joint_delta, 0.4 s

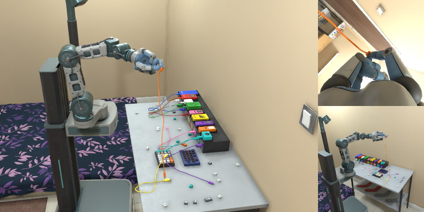R joints 106 -110 -17 106 55 2 0, 403 -401 621, 65 -76 -3, 2 -2 100, 0, tips 0 21 128, 8 0 154, 0 -19 95, -9 0 154. Torso joints 580. Base. Camera 322 -1707 1115, 6 89 -46, 100 -6 2

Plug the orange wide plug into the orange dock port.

R501501500501499499501500t500506494i483500488m500495503r517500488 B500500500
